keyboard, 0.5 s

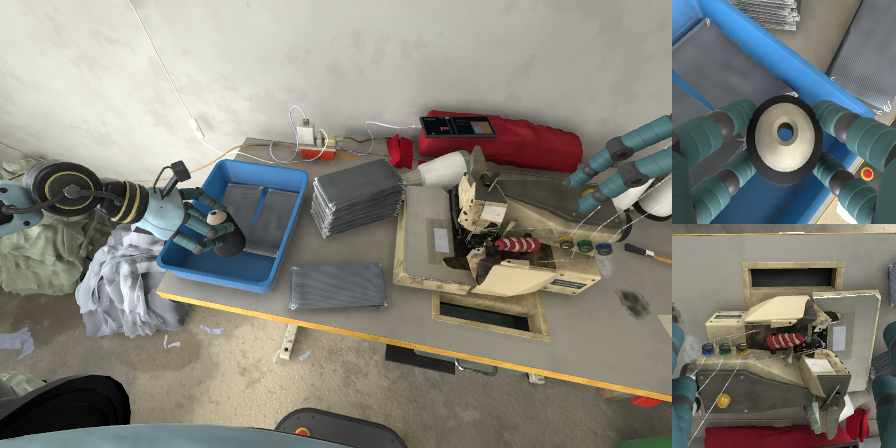R 331 242 213, 0 100 0, -98 0 20, 112, tips 19 -66 131, 19 66 131, -19 66 131, -19 -66 131. L -215 448 331, 56 77 31, 48 0 -88, 30, tips 18 23 130, 19 -23 130, -19 -24 130, -19 25 130. Camera 618, 0 80 60, 100 0 0

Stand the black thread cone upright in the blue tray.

L> a1 f64 s2 x15
